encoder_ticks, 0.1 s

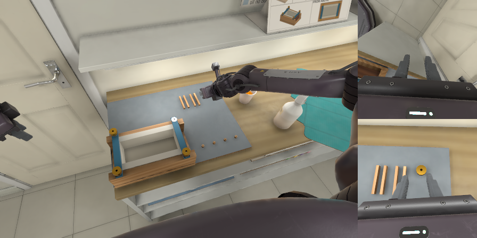R joints 82 55 -112 85 -22 -19 -75, 658 -307 65, 66 6 -75, 13 -99 4, 38. L joints 109 63 -111 95 -77 3 62, 528 359 200, 17 0 -99, 85 51 14, 32. Torso joints 815. Base. Head -16 54. Camera 127 -20 656, 56 -16 -81, -28 -96 0
2977,2672,778,3016,1796,1837,1192,38,3293,2764,784,3132,1171,2086,2758,32,815,0,0,2048,1865,2660

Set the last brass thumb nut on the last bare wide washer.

2958,2665,787,2986,1811,1840,1221,38,3294,2764,785,3132,1171,2086,2757,32,815,0,0,2048,1865,2660
